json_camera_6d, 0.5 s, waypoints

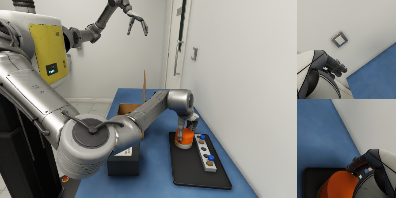R 166 160 707, -5 92 39, 68 -25 69, 72, tips 11 7 134, 26 95 135, 7 95 135, -11 45 61. L -80 -456 1079, -4 92 40, -100 -3 -4, 104, tips 9 10 133, 25 -112 135, 6 -113 135, -11 -113 131. Base. Camera 480, 4 -92 -40
{"right": {"position": [0.166, 0.160, 0.707], "rotation": [-0.735, -0.295, 0.611, 0.677, -0.254, 0.691], "gripper": 0.072, "thumb": [0.011, 0.007, 0.134], "index": [0.026, 0.095, 0.135], "middle": [0.007, 0.095, 0.135], "ring": [-0.011, 0.045, 0.061]}, "left": {"position": [-0.080, -0.456, 1.079], "rotation": [0.030, 0.398, -0.917, -0.999, -0.027, -0.044], "gripper": 0.104, "thumb": [0.009, 0.010, 0.133], "index": [0.025, -0.112, 0.135], "middle": [0.006, -0.113, 0.135], "ring": [-0.011, -0.113, 0.131]}, "base": [0.000, 0.000, 0.000]}

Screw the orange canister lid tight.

{"right": {"position": [0.164, 0.162, 0.709], "rotation": [-0.523, -0.355, 0.775, 0.851, -0.171, 0.496], "gripper": 0.057, "thumb": [0.012, 0.031, 0.131], "index": [0.025, 0.082, 0.135], "middle": [0.007, 0.082, 0.133], "ring": [-0.011, 0.046, 0.060]}, "left": {"position": [-0.080, -0.456, 1.080], "rotation": [0.030, 0.400, -0.916, -0.999, -0.026, -0.044], "gripper": 0.104, "thumb": [0.009, 0.010, 0.133], "index": [0.025, -0.112, 0.135], "middle": [0.006, -0.113, 0.135], "ring": [-0.011, -0.113, 0.131]}, "base": [0.000, 0.000, 0.000]}
